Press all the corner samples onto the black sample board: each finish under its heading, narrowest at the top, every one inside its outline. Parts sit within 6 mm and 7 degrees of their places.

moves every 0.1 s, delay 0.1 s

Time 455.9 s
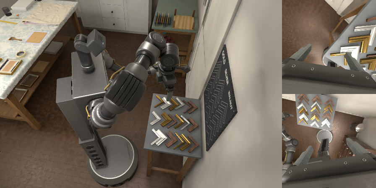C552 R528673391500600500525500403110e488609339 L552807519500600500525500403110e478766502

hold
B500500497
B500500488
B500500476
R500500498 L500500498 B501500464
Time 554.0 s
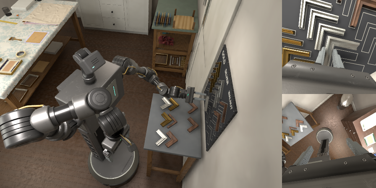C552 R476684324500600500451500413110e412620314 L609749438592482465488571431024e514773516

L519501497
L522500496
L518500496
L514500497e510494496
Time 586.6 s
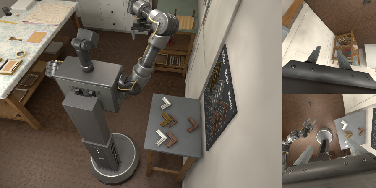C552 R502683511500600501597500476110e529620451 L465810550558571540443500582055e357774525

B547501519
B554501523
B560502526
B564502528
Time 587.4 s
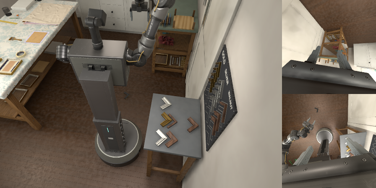C552 R496684574500600500600500492110e533620515 L453811607551571549431500573055e352774562

B565502529
B560502527
L499500499 B555502524
B549501521
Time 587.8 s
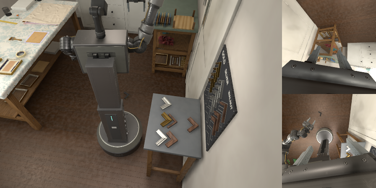C552 R489684608500600500600500501110e530620553 L443811637547571553425500566055e346774583

B542501517
L501498497 B535501515
B525501511
B516501506
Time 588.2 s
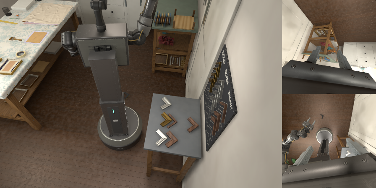C552 R483684628500600500600500506110e527620578 L436811654544571555422500562055e341774597

B507500503
L501498497
hold
hold
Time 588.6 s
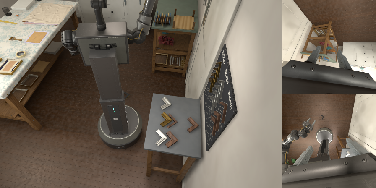C552 R482684631500600500600500506110e526620583 L435811657544571555421500562055e340774601

hold
hold
R500500501
hold
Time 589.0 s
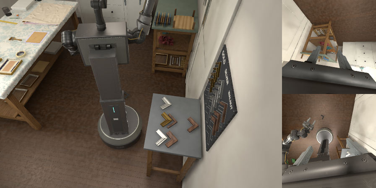C552 R482684631500600500600500507110e526620583 L435811657543571556421500562055e340774601

hold
hold
hold
hold
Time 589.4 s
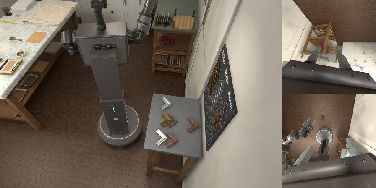C552 R482684631500600500600500507110e526620583 L435811657543571556421500561055e340774600

R500503501 L500503500
R500506500e500506500 L500506500e500506500
R500510499e499511499 L500510500e500511500
R500513499e498514499 L500512500e500515501
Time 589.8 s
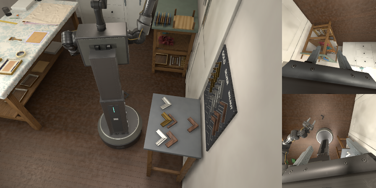C552 R482686631500600500600500507110e526621583 L435813657543571556421500562055e340775600

R500515500e499516499 L500515500e500516500
R500519500e500519500 L500519500e500519500
R500522500e501522501 L500523500e500521499
R500526500e502524502 L500526500e499522499
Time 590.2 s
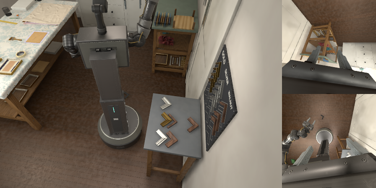C552 R482693631500600500600500507110e526628583 L435820657543571556421500561055e340781600

R500527500e503524503 L500526500e499523499
R500525500e502524502 L500525500e500523499
R500522500e500522500 L500522499e500522500
R500521500e500522500 L500522499e500521500
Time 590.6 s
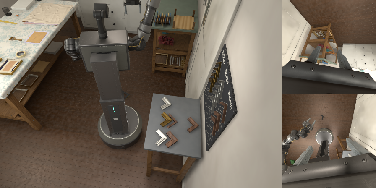C552 R482703631500600500600500507110e527638584 L435831657543571556421500561055e340791600

R500522499e500522500 L500522500e500522500
R500522499e500522500 L500522500e500522500
R500520500e499521499 L500520500e500522500
R500521500e499522500 L500521500e500522500
